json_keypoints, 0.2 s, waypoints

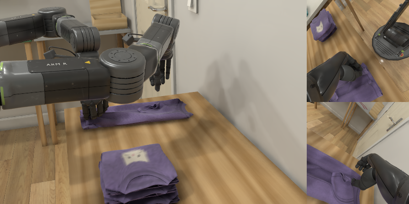R 603 74 90, 0 0 -100, 25 97 0, 36, tips 15 21 124, 21 72 125, 4 72 125, -12 73 122, -28 74 109. L 373 51 43, 7 41 -91, 15 90 41, 0, tips 15 -40 125, 22 -52 126, 3 -47 126, -12 -47 122, -27 -49 110. Base. Camera 147 -993 489, 36 86 -37, 91 -40 -5
{"right": {"points": [603.1, 74.4, 210.2, 595.8, 46.8, 90.4, 609.6, 101.0, 90.1], "thumb": [15.0, 21.1, 124.0], "index": [21.2, 72.3, 125.3], "middle": [3.9, 71.9, 125.4], "ring": [-12.3, 72.5, 121.8], "little": [-27.7, 74.0, 109.1]}, "left": {"points": [364.9, 2.3, 152.3, 374.7, 60.3, 47.2, 371.6, 42.4, 38.9], "thumb": [14.6, -39.8, 125.0], "index": [22.5, -51.6, 126.0], "middle": [3.4, -47.5, 125.9], "ring": [-12.4, -46.7, 122.1], "little": [-27.3, -49.0, 109.6]}, "base": [0.0, 0.0, 0.000]}

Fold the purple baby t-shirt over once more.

{"right": {"points": [603.1, 74.5, 210.3, 595.8, 46.8, 90.4, 609.6, 101.1, 90.1], "thumb": [15.0, 20.5, 124.1], "index": [20.8, 72.9, 125.2], "middle": [4.0, 72.4, 125.5], "ring": [-13.0, 72.1, 121.8], "little": [-27.8, 74.2, 109.3]}, "left": {"points": [367.0, 7.9, 161.1, 375.8, 61.2, 53.5, 372.7, 42.9, 46.1], "thumb": [20.5, -80.8, 101.0], "index": [18.5, -25.6, 113.0], "middle": [5.4, -35.5, 118.9], "ring": [-12.4, -46.6, 122.1], "little": [-27.2, -49.0, 109.6]}, "base": [-0.1, -0.1, 0.000]}
